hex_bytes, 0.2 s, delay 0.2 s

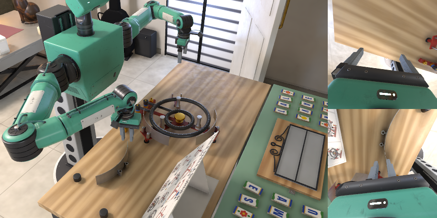R -125 858 892, 0 100 -1, -99 0 16, 24. L 132 834 1555, 0 100 0, -31 0 -95, 110. Base. Camera 1006, 2 62 78, 100 -3 0

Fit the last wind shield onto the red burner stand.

8C88299277F681196DC817FF8047FE800800800000800800800
